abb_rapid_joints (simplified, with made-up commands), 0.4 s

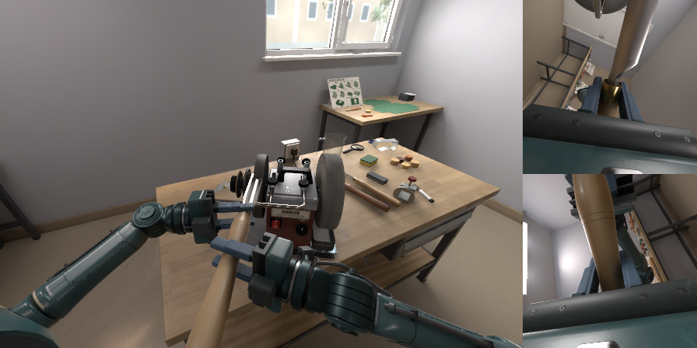R joints 50 25 -78 121 30 -16 122, 327 161 323, 14 99 -4, -14 -2 -99, 30. L joints 8 45 -12 109 127 -49 26, 449 152 305, 34 -94 2, 16 8 98, 26. Torso joints 489. Base. Head 16 32. Camera 115 25 638, 81 24 -54, 28 -96 0
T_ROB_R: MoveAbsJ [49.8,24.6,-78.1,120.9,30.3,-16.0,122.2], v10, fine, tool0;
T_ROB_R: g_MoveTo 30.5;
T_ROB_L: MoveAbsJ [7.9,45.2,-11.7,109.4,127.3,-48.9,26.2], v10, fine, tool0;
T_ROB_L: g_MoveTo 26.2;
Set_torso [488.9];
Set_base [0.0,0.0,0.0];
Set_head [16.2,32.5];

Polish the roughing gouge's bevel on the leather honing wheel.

T_ROB_R: MoveAbsJ [50.3,24.7,-78.4,120.5,30.6,-15.4,121.9], v10, fine, tool0;
T_ROB_R: g_MoveTo 0.2;
T_ROB_L: MoveAbsJ [8.7,45.2,-12.3,108.9,127.2,-48.8,27.1], v10, fine, tool0;
T_ROB_L: g_MoveTo 0.4;
